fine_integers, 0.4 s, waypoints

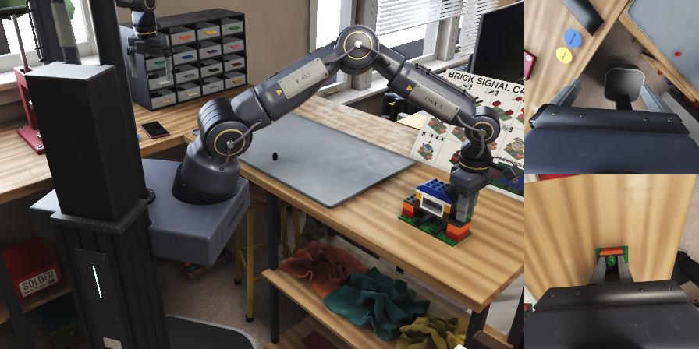R 163 -754 73, -1 -1 -100, -82 57 0, 21. L 433 185 269, 0 0 -100, 0 -100 0, 110. Base. Camera -863 -586 700, 84 27 -48, 29 -96 -3
16344,-75383,7343,14508,-27647,97,2122,43334,18549,26876,-31402,0,33,11000,0,0,0

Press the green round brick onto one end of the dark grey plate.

16333,-75328,9259,14506,-27647,94,2122,43329,18562,26864,-31412,0,17,11000,2,-2,-1
